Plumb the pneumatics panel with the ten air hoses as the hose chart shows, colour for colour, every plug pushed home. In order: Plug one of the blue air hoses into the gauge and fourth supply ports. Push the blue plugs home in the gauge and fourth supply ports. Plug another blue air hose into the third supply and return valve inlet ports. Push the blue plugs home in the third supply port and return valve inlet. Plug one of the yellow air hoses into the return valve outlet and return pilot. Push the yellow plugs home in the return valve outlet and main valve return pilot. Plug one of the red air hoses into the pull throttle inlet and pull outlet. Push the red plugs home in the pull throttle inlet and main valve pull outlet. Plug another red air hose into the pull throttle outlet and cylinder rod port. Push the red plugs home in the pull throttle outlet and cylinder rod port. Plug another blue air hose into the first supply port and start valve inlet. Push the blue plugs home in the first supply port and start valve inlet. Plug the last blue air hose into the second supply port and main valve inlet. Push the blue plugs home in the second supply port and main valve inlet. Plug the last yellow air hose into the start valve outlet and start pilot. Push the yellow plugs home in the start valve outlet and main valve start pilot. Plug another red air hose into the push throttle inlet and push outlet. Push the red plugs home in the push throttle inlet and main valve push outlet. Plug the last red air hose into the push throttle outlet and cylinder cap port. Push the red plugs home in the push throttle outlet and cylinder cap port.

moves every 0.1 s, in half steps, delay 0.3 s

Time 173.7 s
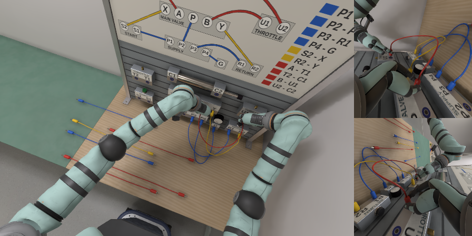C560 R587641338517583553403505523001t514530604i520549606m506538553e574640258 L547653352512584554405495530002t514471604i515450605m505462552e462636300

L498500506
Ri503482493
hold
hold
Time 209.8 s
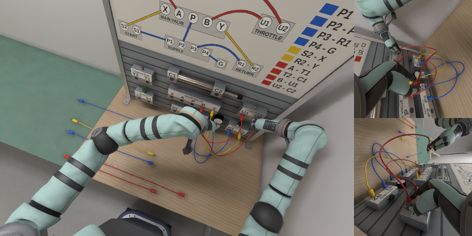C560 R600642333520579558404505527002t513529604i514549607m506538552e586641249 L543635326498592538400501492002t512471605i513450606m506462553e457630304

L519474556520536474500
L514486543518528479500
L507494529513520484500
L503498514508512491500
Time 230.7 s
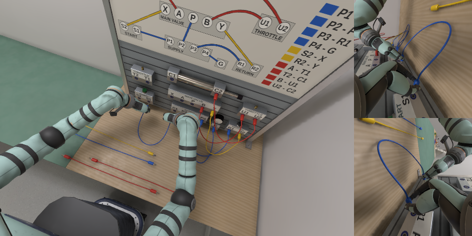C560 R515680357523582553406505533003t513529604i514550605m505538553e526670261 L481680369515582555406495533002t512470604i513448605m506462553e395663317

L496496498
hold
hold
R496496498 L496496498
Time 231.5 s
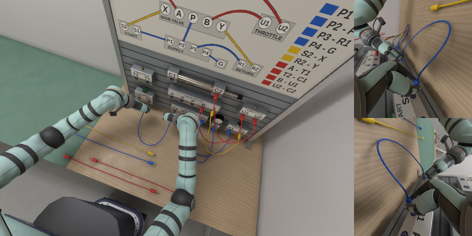C560 R515680357523582553406505534003t513529604i513550605m505538554e526670262 L481680369515582555406495533002t512470604i513448605m506462555e395664317

R499494502497498501500t501509498i502492498 L498494504497498501500t501492498i501508498
R501490509496496500500i502491497m500500499 L499492508493498501500m500500499
R502492510497496501500 L499494508i501508497
R501496509t501509497 L501494509i501509497m500500498
R501496507 L501496507
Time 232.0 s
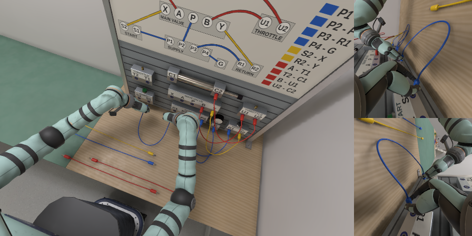C560 R515680358522583552406505532003t513529604i514550605m505538554e525668263 L481680370514583554406495533002t512470604i513448605m506462555e396662317

R501496507 L501496507
R501496507 L501496507
R500496504
L497496501
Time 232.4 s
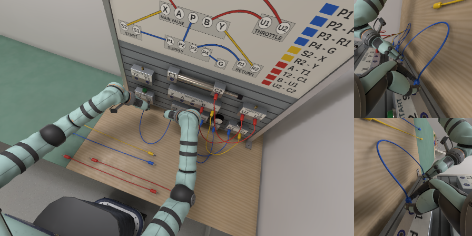C560 R516679360521583551405504531003t513529604i514550605m506538553e525666265 L481680372514584553406495533002t512470604i513448605m506462553e397660318

hold
Lt500490497
Lt501488496i502511497
R500496500 Lt501485494i502514495
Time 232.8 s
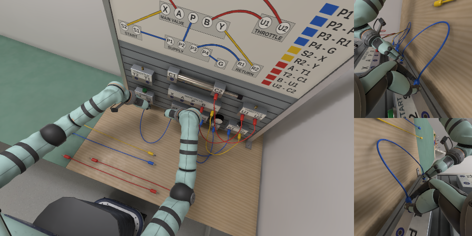C560 R516679361521583551405505531003t513529604i514550605m506538553e524665266 L482679373514584553406495533002t512470604i513448605m506462553e398660318

R502496505 L500498504t501484494i502516494
R502498510 L502498512t502482493i503518493
R504498511t500511496i501489496m500500499 L501498513t502482492i504519492
R504498511t499513496i501487496 L502498512t501482492
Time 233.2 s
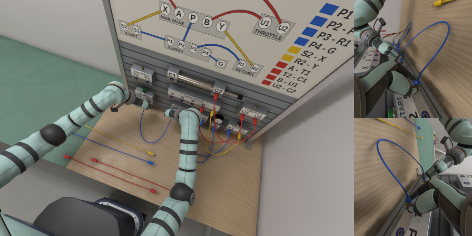C560 R516679361521583551405504531003t514529604i514550605m506538553e524665266 L482679373514584553406495533001t512469604i513448605m506462553e398659318

R502500510t499515495i502485495 L501498507
Rt500516494i503483493 L501498503
Rt499519493i503481492
Rt499520492i502481491
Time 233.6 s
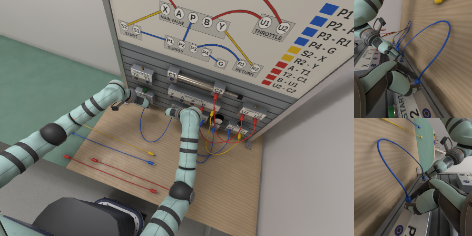C560 R517679363521583551405504531002t514529604i513550605m506538552e524663268 L482679375514584553406496532000t514469604i521450605m506462553e399657318

Rt499515494i501485494 Lt501486495i494516493
R500498500t500505499i501495499 Lt500495499i497506498
R499498497t500499500i501500500 L499500497t500499500i501501500
R495500482t500498500i501501500 L496502485t500499500
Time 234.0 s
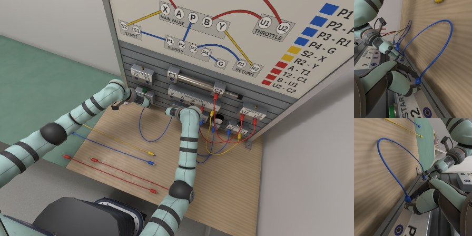C560 R517679363521583551405504531002t514529604i513549605m506538552e524664268 L482679375514584553405496532000t514469604i522450605m506462553e399657318

R489500469i501501500 L491504470
R487496468 L490500467
R491494476t501500500i501500500 L491496476t501502500i498499500m500501503
Rt500499500i500501500m500499503 L495496487i496498500m500501505
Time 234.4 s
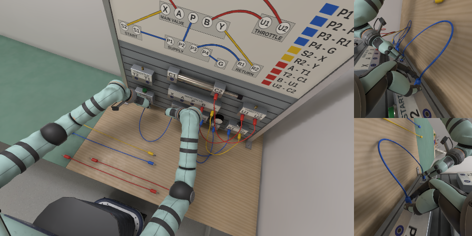C560 R517680361521583551405505531005t514527604i514552606m506538552e525666265 L482680373514584553405495532003t513471605i522449606m506462553e397660318

R497498497t499499500i499501500m500499506 Lt500504500i494498500m500500505
Ri498501500m500499507 Lm500500505
Rt499502500i499496500m500500507 Lt499497500i494499500m500500506
R498496499t499504500i499494500 Lt499495500i496502500
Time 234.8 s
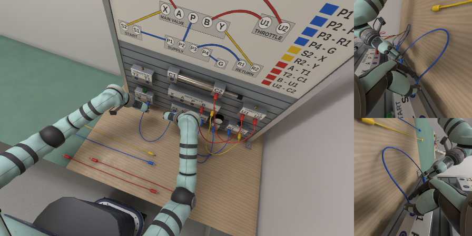C560 R515680357521583552405504531005t514527604i515552606m506537554e526668263 L481680369514584553406495532003t514472604i519449605m506463556e396662317

Rt499504500i500493499 Li498504500
Rt500504500i501493499 L498496499t500496500i500505500
Rt500504500i501494499 Lt500496500i501505500
Rt500504500 Lt500496500i501505500
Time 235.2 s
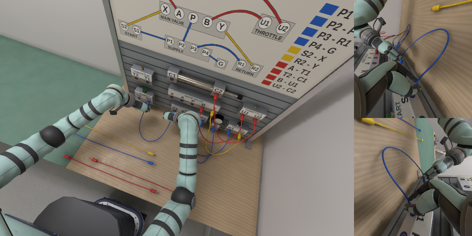C560 R515680358521583551405504531001t513529604i513549606m506536562e526668263 L481680369514584553406495533001t513470604i513449605m506463562e396662317

Rt500505500i501495499 Lt500496500i501505500
Rt500506500 Lt500494500i501506499
Rt500507499i501494498 Lt500493499i501507498
Rt500508498i501493498 Lt500492499i500505499
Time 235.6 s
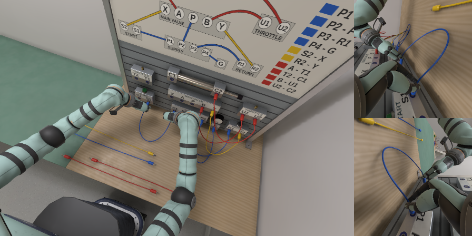C560 R515680357521583551405504531000t513531605i514545606m506537562e526668263 L481680369514584553406495533000t513467605i514453606m506463563e396662317

Rt501518493i503482493m500500498 Lt501486495i502515495m500500498
Rt503527487i505473486m500500497 Lt503476490i505526488m500500497
Rt503530485i506471484 Lt504468484i507533482
Rm500500497 Lt504468485m500500497
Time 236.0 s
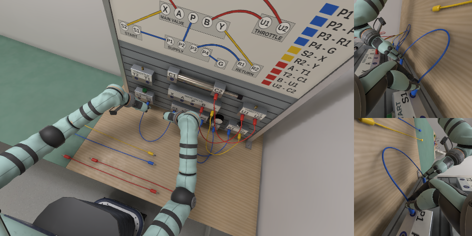C560 R515680357521583551405505531000t513533606i514545606m506537562e526668263 L481680369514584553406495533000t513466606i513453606m506463563e396662317

Lm500500497
Rt504530485m500500497 Li506528484
Rt504532485i505475485 Lm500500497
R501498503m500500497 L498498504
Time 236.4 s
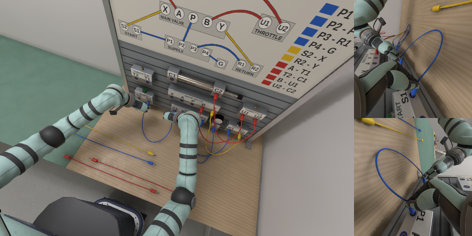C560 R515680357521583551405504531000t512533605i515539604m506537558e526668263 L481680369514584553406495533000t513463605i514458605m506463559e396662317

R501498507 L501498507m500500497
R503498512t504533485i505475484m500500498 L502498512t504468485i506527484
R506500516m500501498 L503500519m500500498
R507500518 L504502521m500499498
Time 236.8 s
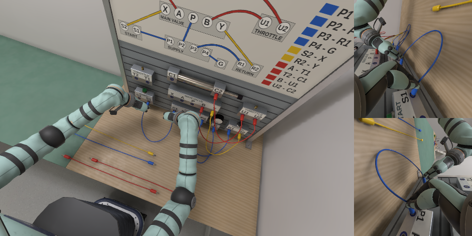C560 R515680358521583551405504531000t512534606i515539604m506537555e525667263 L481680370514584553406495533000t513465606i514459605m506463555e396662317

R508502521 L505504524
R508504523t503528487i504476486 L504506526
R506506522t503523491i503481491 L502506527t503467484
Rt502518494i502486494m500500502 L502506527
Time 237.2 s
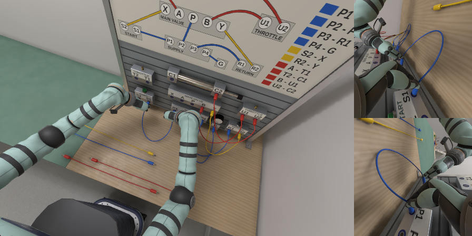C560 R516679359521583551405505531000t512534606i515540605m506538553e525666265 L482679370514584552406496533000t514466606i515460605m506462553e398660317

Rt501512496i501492496m500499503
Ri501492497m500499504
Rt501514496i501491496
Rm500500502
